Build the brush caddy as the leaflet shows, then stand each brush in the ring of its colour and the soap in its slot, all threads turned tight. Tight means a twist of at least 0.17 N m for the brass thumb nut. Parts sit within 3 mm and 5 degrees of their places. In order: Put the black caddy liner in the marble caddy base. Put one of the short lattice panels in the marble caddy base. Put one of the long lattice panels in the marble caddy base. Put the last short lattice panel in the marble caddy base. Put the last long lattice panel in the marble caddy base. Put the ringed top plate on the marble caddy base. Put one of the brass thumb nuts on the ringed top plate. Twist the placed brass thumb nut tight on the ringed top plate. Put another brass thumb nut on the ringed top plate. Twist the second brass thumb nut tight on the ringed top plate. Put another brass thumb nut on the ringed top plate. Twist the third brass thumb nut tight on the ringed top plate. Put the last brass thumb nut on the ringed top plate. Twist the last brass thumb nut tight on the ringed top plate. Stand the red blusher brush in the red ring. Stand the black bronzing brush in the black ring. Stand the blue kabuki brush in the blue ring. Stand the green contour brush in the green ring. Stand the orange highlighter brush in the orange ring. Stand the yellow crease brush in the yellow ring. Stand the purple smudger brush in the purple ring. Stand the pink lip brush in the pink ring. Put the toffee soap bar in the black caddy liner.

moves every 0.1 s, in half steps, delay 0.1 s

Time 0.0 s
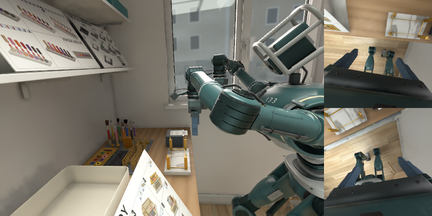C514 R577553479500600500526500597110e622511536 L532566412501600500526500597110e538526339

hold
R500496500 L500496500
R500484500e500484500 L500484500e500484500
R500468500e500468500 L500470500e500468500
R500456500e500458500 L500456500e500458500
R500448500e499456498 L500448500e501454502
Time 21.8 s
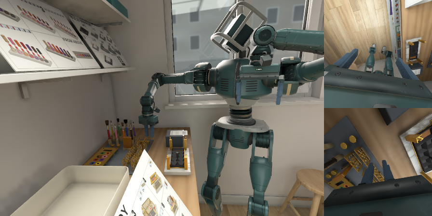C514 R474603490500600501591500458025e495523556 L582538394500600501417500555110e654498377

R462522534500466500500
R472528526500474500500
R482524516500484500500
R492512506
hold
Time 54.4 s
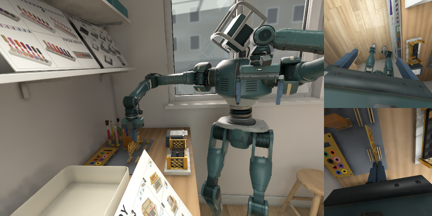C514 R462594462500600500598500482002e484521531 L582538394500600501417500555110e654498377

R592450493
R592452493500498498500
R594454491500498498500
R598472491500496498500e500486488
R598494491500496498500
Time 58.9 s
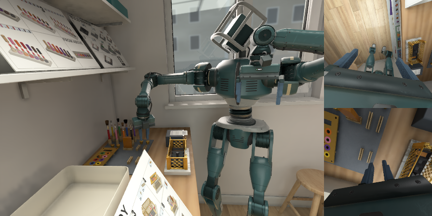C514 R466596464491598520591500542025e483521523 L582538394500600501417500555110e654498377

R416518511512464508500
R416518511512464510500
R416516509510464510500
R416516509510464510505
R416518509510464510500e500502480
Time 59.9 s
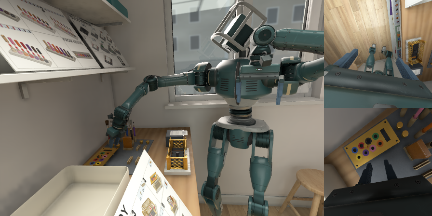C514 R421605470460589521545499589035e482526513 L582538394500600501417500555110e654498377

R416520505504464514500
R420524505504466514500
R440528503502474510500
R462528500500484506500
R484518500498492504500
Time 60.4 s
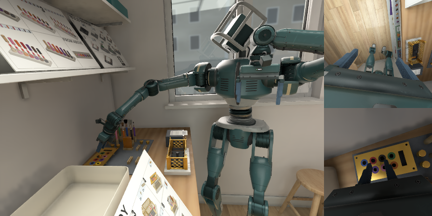C514 R403612472448585513521498598035e483532507 L582538394500600501417500555110e654498377

hold
R500500500
R500500498500500500500
hold
R500504500
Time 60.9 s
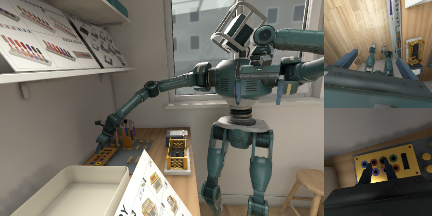C514 R403613472447584512520499598035e484533507 L582538394500600501417500555110e654498377

R500520500
R500540498
R500544498
R500536498
R500518500
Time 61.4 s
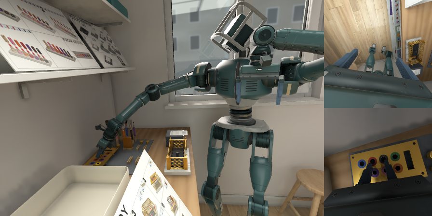C514 R403621472447584512520499598035e485539503 L582538394500600501417500555110e654498377

R500506500
hold
R500500500500500500466
hold
hold
hold
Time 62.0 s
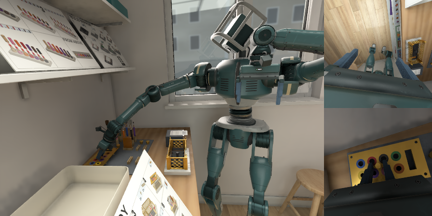C514 R402622472447584512520499598019e485540502 L582538394500600501417500555110e654498377

hold
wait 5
R500502498
hold
hold
R500484500
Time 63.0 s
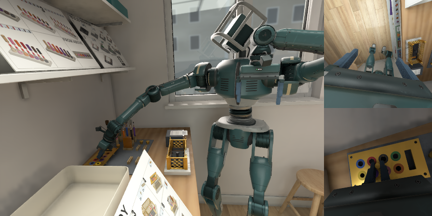C514 R402622472447584512520499598013e486540502 L582538394500600501417500555110e654498377

R500462500
R500434502
R508416500
R532410496
R558418489
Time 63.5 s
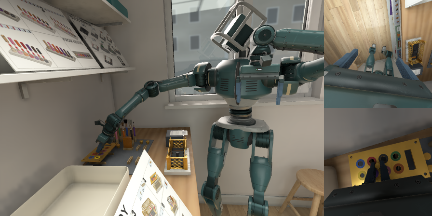C514 R404608471447584512520499598013e483528512 L582538394500600501417500555110e654498377

R584444487500498500500e497454558
R602470485
R610484483502498498500
R612486481
R610484483500498500500
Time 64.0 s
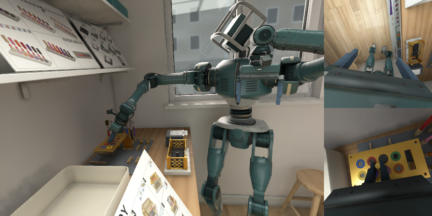C514 R431596466447584511518499598013e483521524 L582538394501600501417500555110e654498377

R612484483
R612484481
R610486481
R612486481500498498500
R612486481e498490472
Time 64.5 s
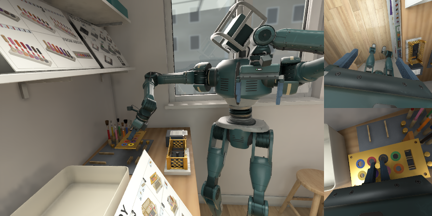C514 R457592461446584509517500598013e483520525 L582538394501600501417500555110e654498377

R612486481502498500500
R612486483502498500500
R612486483
R612488483500498498500
R612488481
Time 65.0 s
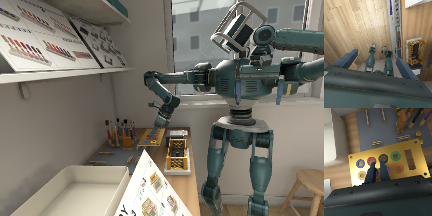C514 R486588456446584508516501599013e482519512 L582538394500600501417500555110e654498377

R612496481502498500500e509502408
R600520483e515510404
R578546487500498500500
R550554493
R522544498
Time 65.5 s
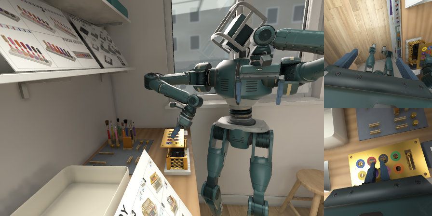C514 R511593451446584507514501599013e486523491 L582538394500600501417500555110e654498377

R506524500
hold
hold
hold
hold
R500508500
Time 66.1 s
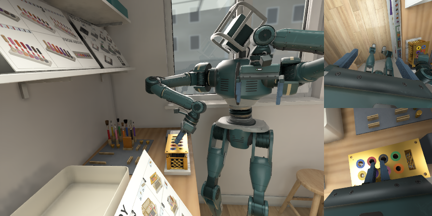C514 R512597451446584507514501599013e486525490 L582538394500600501417500555110e654498377

R500516500
R500520500
R500520500
R500520500
R502518502
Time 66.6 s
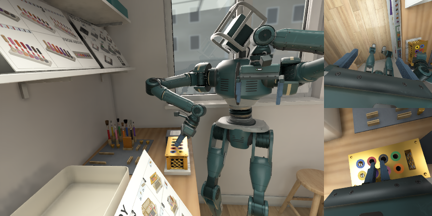C514 R512602451446584507514501599013e487528489 L582538394500600501417500555110e654498377

R502510500
R500502500
hold
hold
R500502500500500500515
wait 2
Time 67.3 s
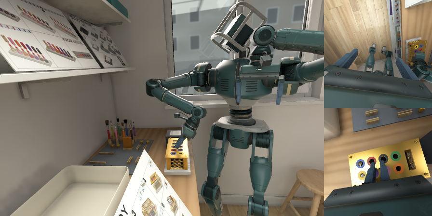C514 R512604451446584507514501599021e487529489 L582538394500600501417500555110e654498377

hold
R500490500
R500474500
R496450502500502500500
R492430504
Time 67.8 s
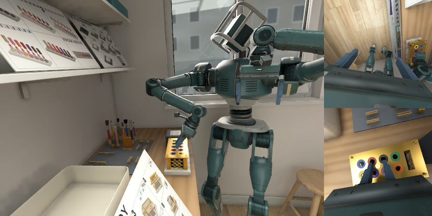C514 R512600451446584507514501599028e486526490 L582538394500600501417500555110e654498377

R476424514500508498500
R454432529500518494500
R430454543500524490500
R417482549498528488500
R411504553496530488500
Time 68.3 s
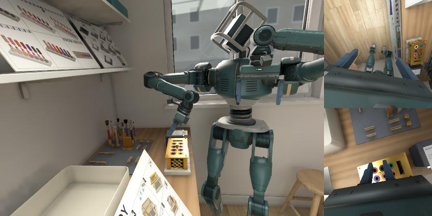C514 R498584460453587515530500595028e482518511 L582538394500600501417500555110e654498377

R413512553496530490500
R413514553496530490500
R411514553494532490500
R411514553494532490500
R413514551494530490500
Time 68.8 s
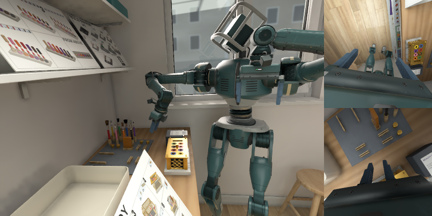C514 R477587473466592521554500584028e485521535 L582538394500600501417500555110e654498377

R413514549492530490500
R411514551492532492500
R411514553492532492500
R411514551492530492500
R411512549490530494500e500496506
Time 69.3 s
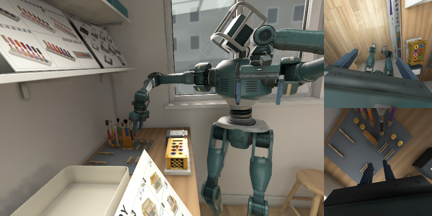C514 R454591488481596523575499566028e488522543 L582538394500600501417500555110e654498377

R411512549490530494500
R411512549490530494500
R411514547490530494500
R414526543490528496500
R426550539492524498500
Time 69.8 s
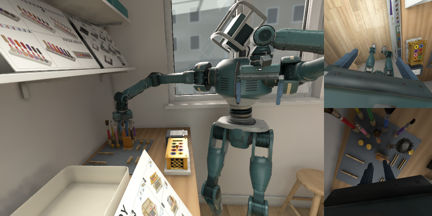C514 R431595501493598517591499542028e486522539 L582538394500600501417500555110e654497377

R448572529494518498500
R474586514e489522452
R492582502500502502500e494524462
R498558498
R502536500
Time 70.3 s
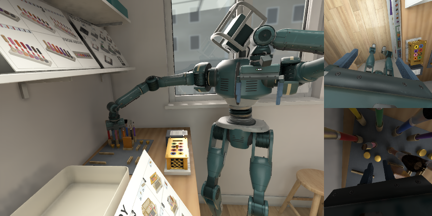C514 R422614506496599514595499532028e484529528 L582538394500600501416500555110e654498377

R500516500
hold
hold
hold
R500516500
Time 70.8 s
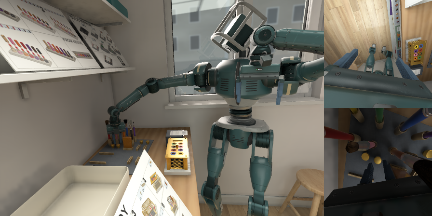C514 R422617506496599514595499533028e484530527 L582538394500600501417500555110e654498377

R500534500
R500538500
R500528500
R500514500
hold
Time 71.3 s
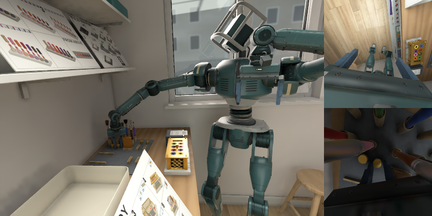C514 R422624506496599514595499533028e484534524 L582538394500600501417500555110e654498377

hold
R500500500500500500472
hold
hold
hold
hold
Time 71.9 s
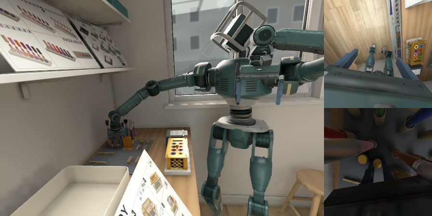C514 R421624506496599514595499533023e484534524 L582538394500600501417500555110e654498377

hold
R500482500
R500462500
R500436500
R502416500
R506400498
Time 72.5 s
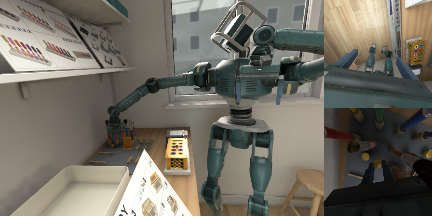C514 R421612506496599514595499533023e484528530 L582538394500600501417500555110e654498377

R514398492500496498500
R536410474500488498500
R560432455500482500500
R579460443500476500500
R587484439500474498500
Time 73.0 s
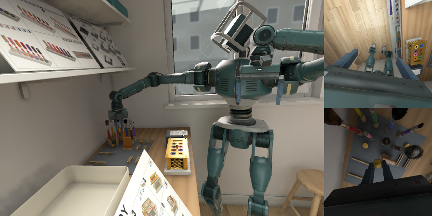C514 R433591498494599513590500544023e487521542 L582538394500600501417500555110e654498377

R589494435500474498500
R589496433500472498500
R593496433500472498500
R591496435500472500500e494492484 Le502500500
R589494435500472500500
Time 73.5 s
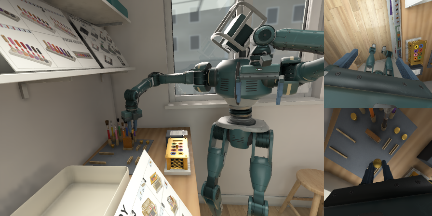C514 R457590480490599511576500565023e487521541 L582538394500600501417500555110e654498377

R589494435500472498500
R591496435500472498500
R589494435500472500500
R591492433500472500500e487488440
R591494433500472498500
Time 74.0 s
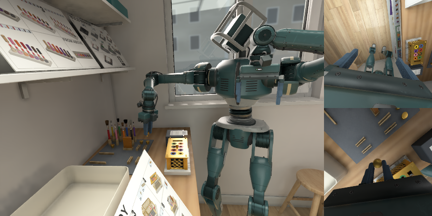C514 R480588462488599509556500583023e484519529 L582538394500600500417500555110e654498377

R591494433500474498500
R591496435500474498500
R591494435498472500500
R589494435498472500500e505488410
R589494435500472500500e511486404
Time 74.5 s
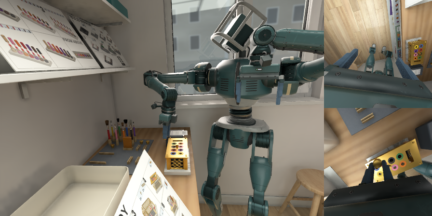C514 R504587444487599505534500594023e483517508 L582538394500600500417500555110e654497377

R587500435500472500500e517494404
R577524443500476498500e523510410
R565546453500480498500
R540552472500488500500
R516542488498494500500
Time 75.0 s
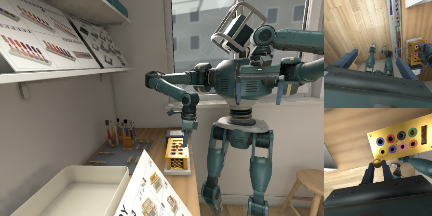C514 R522594430486599503514499599023e488520486 L582538394500600501417500555110e654498377

R504524496
R500508500
hold
hold
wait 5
R502508502
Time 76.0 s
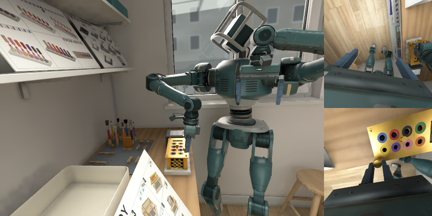C514 R523597430486599502514500599023e488521485 L582538394500600501417500555110e654498377

R502518502
R502524502
R500522500
R500514500
hold
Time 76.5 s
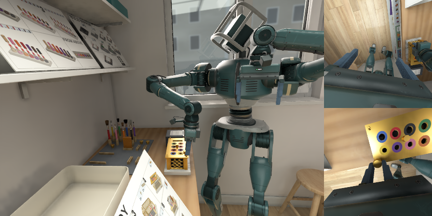C514 R523602430486599501513500599023e488524485 L582538394500600501417500555110e654498377

hold
R500500500502500500510
hold
hold
hold
R498500500
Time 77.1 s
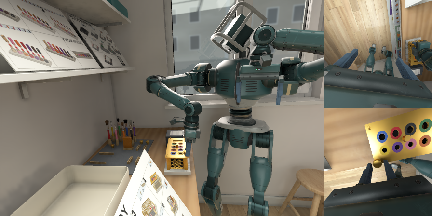C514 R523602430486599502513500599033e488524485 L582538394500600501417500555110e654498377

R498502500498500494500
R496504500498500488500
R494504500498500482500
R494504502498494480500
R496504502500462486500
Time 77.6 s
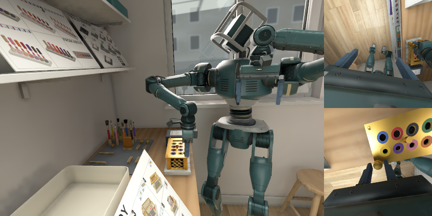C514 R522603430498600500512500599033e486525490 L582538394500600501417500555110e654498377

R498502500500426494500
R500500500500408500500e500488498
R500500500500404500500
R500500500500404500500
R500500500500404500500
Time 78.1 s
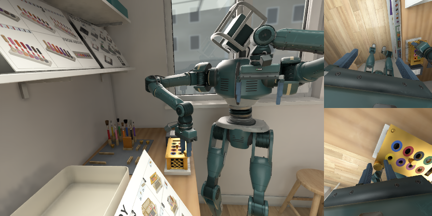C514 R522603430500600500438500579033e486524490 L582538394500600501417500555110e654498377

R500500500500402500500
R500500500500410500467
R500500500500446500500
R500500500500490500500
R500500500500542500500e500498500
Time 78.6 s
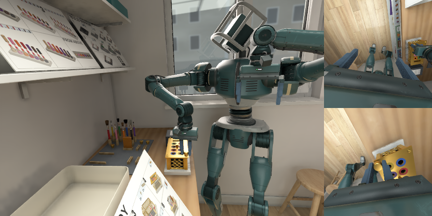C514 R522603430500600500405500532023e486524490 L582538394500600501417500555110e654498377

R500500500500584500500
R500500500500604500500
R500500500500608500500
R500500500500608500500e500502500
R500500500500608500500
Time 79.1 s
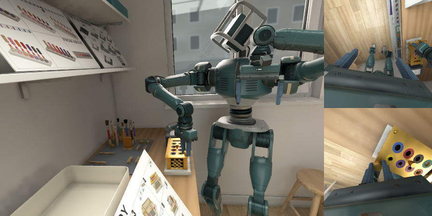C514 R522603430500600500465500593023e486525491 L582538394500600501416500555110e654497377

R500500500500608500500
R500500500500608500500
R500498500500608500500
R500498500500608500500e500500500
R500498500500608500500
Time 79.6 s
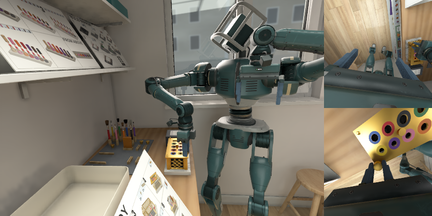C514 R522603430500600500566500575023e486526491 L582538394500600501417500555110e654498377

R500498500500608500500
R500498500500606500500
R502498500500606500500
R502498500500608500500
R502498500500608498500e500504502
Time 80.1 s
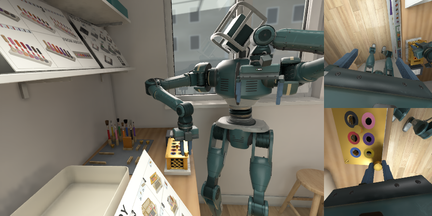C514 R522603430500600500600500496023e486529492 L582538394500600501417500555110e654498377

R502498500500606498500
R502498500500606500500
R502498500500608500500
R502498500500608498500
R502498500500606498500e500504502
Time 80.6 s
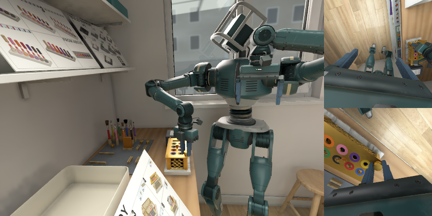C514 R521603430500600500544500410023e486531492 L582538394500600501417500555110e654498377

R502498500500608500500
R502498500500608500500
R502498500500606498500
R504498500500608498500
R504498500500602500500e500506502
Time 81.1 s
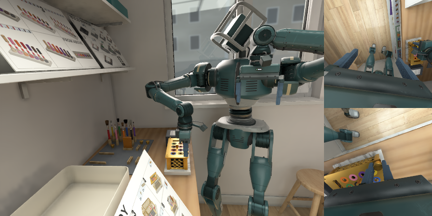C514 R521603430500600500458500409023e486533493 L582538394500600501417500555110e654498377

R504498500500564500500
hold
hold
hold
R502496500500498500510
R500494500500488498500
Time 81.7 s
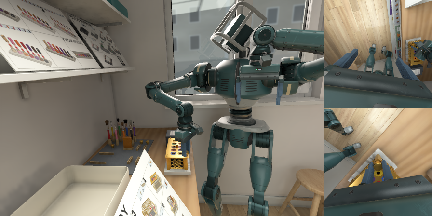C514 R521603430500600500434500425023e486534493 L582538394500600501417500555110e654498377

R500494500500452500500
R498500502500414500500
R500502502500396500500e500490496
R500500500500394500500
R500500500500394500500
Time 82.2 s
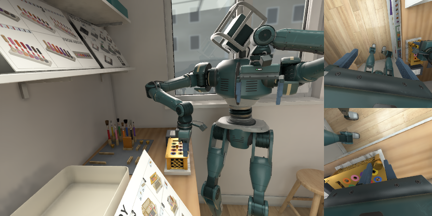C514 R522603430500600500490500400033e486532493 L582538394500600501417500555110e654498377

R498500500500392500500
R498500500500392500500e498484498
R500500500498392500500
R500500500500392500500
R500500500500394500500
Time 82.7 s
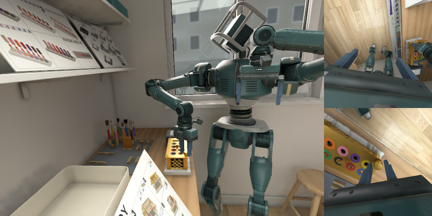C514 R522603430500600500578500437033e486529492 L582538394500600501417500555110e654498377

R500500500500392500500
R500500500500392500500
R500500500500392500500e500486496
R500500500500392500500
R500500500500394500500
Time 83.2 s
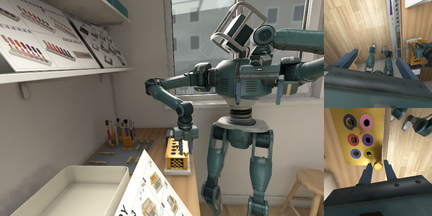C514 R522603430500600500595500530033e486527491 L582538394500600501417500555110e654498377

R500500500500394500500
R498500500500392500500
R498500500500392498500
R500500500500392498500e500490498
R500500500500392500500
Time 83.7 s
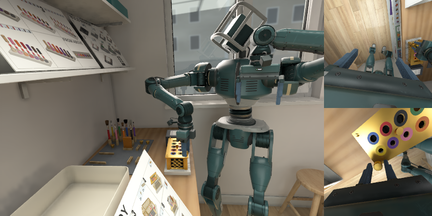C514 R521603430500600500528500596033e486526491 L582538394500600501417500555110e654498377

R500500500500392500500
R500500500500392500500
R500500500500394500500e500490498
R500500500500392500500
R500500500500392500500
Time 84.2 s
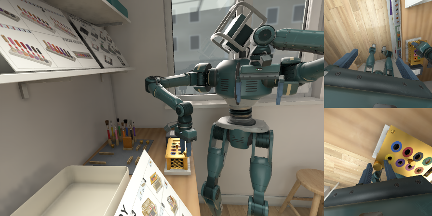C514 R522603430500600500428500570033e486524491 L582537394500600501417500555110e654498377

R500500500500400500467
R500498500500438500500
R500500500500488500500
R496500502500544502500e500498500
R498500502500586500500
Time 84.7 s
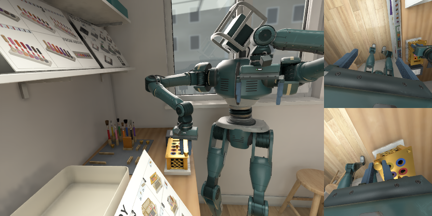C514 R522603430500600500406500535023e486523490 L583538394500600501417500555110e654498377

R498500502500604500500
R498500502502610500500
R498500502502610500500e500502500
R498500502500610500500
R498500502500608502500
